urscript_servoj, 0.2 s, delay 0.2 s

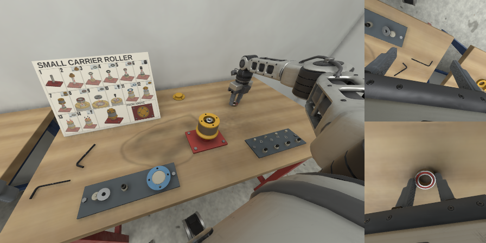R joints 85 60 -98 47 97 -79 -13, 486 -556 19, 0 0 -100, -1 -100 0, 41. L joints 126 72 -107 132 110 -96 59, 305 265 183, 0 0 -100, 0 100 0, 110. Torso joints 362. Base. Camera 113 -37 419, 64 -32 -70, -45 -89 0
servoj([1.4880, 1.0450, -1.7181, 0.8173, 1.6880, -1.3847, -0.2289]) # right
rq_move(161) # right
servoj([2.1973, 1.2620, -1.8669, 2.3017, 1.9111, -1.6733, 1.0303]) # left
rq_move(0) # left
set_torso([0.362])
set_base([0.000, 0.000, 0.0000])

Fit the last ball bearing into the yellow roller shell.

servoj([1.6050, 1.1222, -1.7714, 1.0317, 1.6679, -1.4351, -0.0920]) # right
rq_move(184) # right
servoj([2.1957, 1.2635, -1.8682, 2.3029, 1.9085, -1.6717, 1.0296]) # left
set_torso([0.363])
set_base([0.000, 0.000, 0.0001])
